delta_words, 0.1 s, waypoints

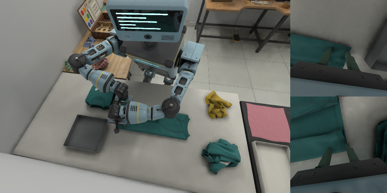R -173 921 482, -1 100 0, -98 0 19, 44. L -197 922 333, -1 100 0, -98 -1 18, 44. Base. Camera 1741, -3 86 52, 100 3 0

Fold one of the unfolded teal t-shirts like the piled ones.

R down 7 tipaway 0 L down 7 tipaway 0 open 1 B500500500
